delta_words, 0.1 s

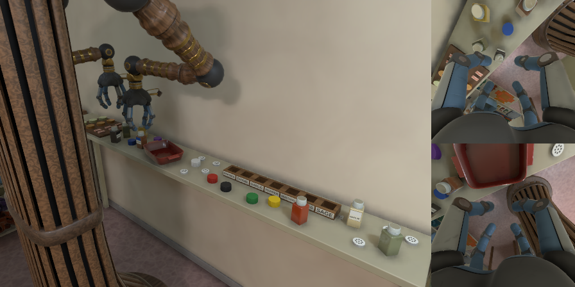R -365 465 1340, 0 100 0, -32 0 -95, 61, tips 0 -41 179, 40 0 179, 0 40 179, -40 0 179. L -570 433 1603, 1 100 0, 74 0 -67, 75, tips 0 47 179, 47 0 179, 0 -47 179, -47 0 179. Base. Camera 1531, 0 39 92, 100 -1 0

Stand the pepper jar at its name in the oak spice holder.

R right 0 tipaway 0 open 1t500500500i500500500m500500500r500500500 L right 0t500500500i500500500m500500500r500500500 B508544504
